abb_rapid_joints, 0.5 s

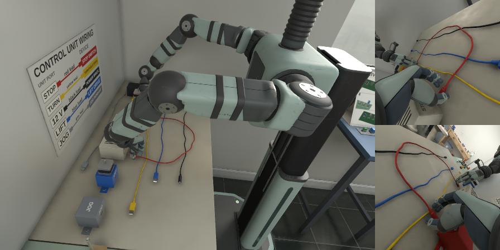R joints 99 23 8 69 -28 -44 -103, 499 -221 15, 0 -1 -100, -18 98 -1, 24, tips 13 21 104, 20 58 105, 6 58 105, -8 34 55. L joints 98 6 20 71 -18 -37 -99, 496 44 21, 2 0 -100, 31 95 1, 24, tips 13 -21 105, 20 -58 105, 5 -57 106, -8 -34 55. Torso joints 776. Base. Camera 339 646 660, -3 -79 -61, -99 -5 11
T_ROB_R: MoveAbsJ [98.6,23.3,8.0,69.5,-28.1,-44.3,-103.3], vmax, fine, tool0;
T_ROB_R: g_MoveTo 24.1;
T_ROB_R: Set_thumb [12.6,21.1,104.1];
T_ROB_R: Set_index [20.0,57.9,104.9];
T_ROB_R: Set_middle [5.6,57.6,104.8];
T_ROB_R: Set_ring [-8.2,33.8,55.4];
T_ROB_L: MoveAbsJ [97.9,5.7,20.2,71.0,-17.8,-37.3,-99.4], vmax, fine, tool0;
T_ROB_L: g_MoveTo 23.6;
T_ROB_L: Set_thumb [13.1,-21.4,104.7];
T_ROB_L: Set_index [19.7,-57.8,105.2];
T_ROB_L: Set_middle [5.5,-57.5,105.5];
T_ROB_L: Set_ring [-8.2,-33.6,55.4];
Set_torso [775.7];
Set_base [0.0,0.0,0.0];

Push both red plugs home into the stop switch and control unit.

T_ROB_R: MoveAbsJ [98.4,23.2,8.1,69.3,-28.1,-44.2,-103.3], vmax, fine, tool0;
T_ROB_R: Set_thumb [12.6,21.2,104.2];
T_ROB_R: Set_index [20.2,57.6,105.7];
T_ROB_R: Set_middle [5.9,57.1,104.7];
T_ROB_R: Set_ring [-8.2,33.8,55.1];
T_ROB_L: MoveAbsJ [97.6,5.7,20.1,70.8,-17.9,-37.3,-99.5], vmax, fine, tool0;
T_ROB_L: g_MoveTo 23.3;
T_ROB_L: Set_thumb [13.0,-21.2,104.7];
T_ROB_L: Set_index [19.9,-57.5,105.2];
T_ROB_L: Set_middle [6.0,-57.4,105.5];
T_ROB_L: Set_ring [-8.2,-34.1,55.3];
Set_base [0.1,0.0,0.0];
